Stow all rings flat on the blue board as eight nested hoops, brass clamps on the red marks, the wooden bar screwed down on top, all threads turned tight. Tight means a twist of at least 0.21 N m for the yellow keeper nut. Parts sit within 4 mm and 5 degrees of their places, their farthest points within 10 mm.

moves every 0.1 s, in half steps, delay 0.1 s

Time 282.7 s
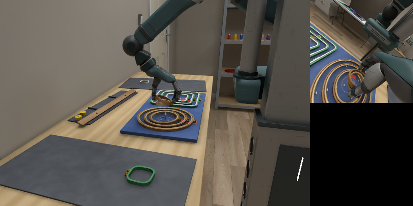C520 R509573468504599510597499476065t515499625i521578625m504582626e551471458

R504506499
R506516500
R508522499
R508524499
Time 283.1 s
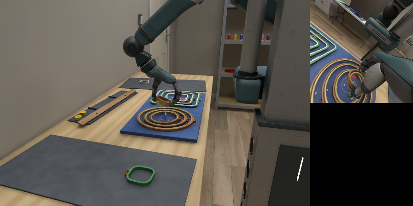C520 R510574468504599510597499476066t515499625i521579625m504581626e551471458

R506524500
R504522500
R503520501
R502518499
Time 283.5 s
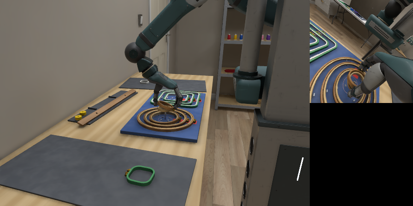C520 R511580468504599510597499476066t515499625i521579625m504581626e550473459

R502518499
R500518500
R500516500
R500512500
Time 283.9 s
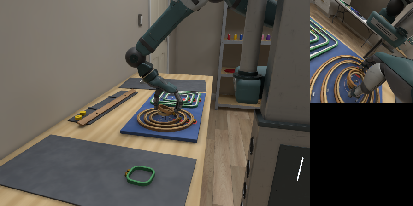C520 R511584468504599510597499476066t515499625i521579625m504581626e549475459

R502508499
hold
hold
R500498500
